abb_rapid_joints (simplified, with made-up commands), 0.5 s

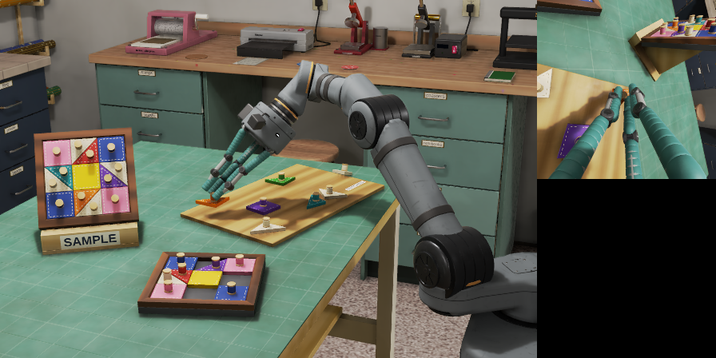R joints -36 75 42 49 16 99 -26, 698 -53 68, 54 48 -69, 51 46 72, 16. Torso joints 537. Camera 7 1317 641, 36 -87 -34, -93 -38 -2
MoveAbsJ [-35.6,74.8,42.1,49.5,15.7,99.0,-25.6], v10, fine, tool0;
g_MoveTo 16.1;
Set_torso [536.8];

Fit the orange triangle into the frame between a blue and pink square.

MoveAbsJ [-66.3,99.1,29.5,69.3,24.6,72.2,-4.3], v300, fine, tool0;
g_MoveTo 0.3;
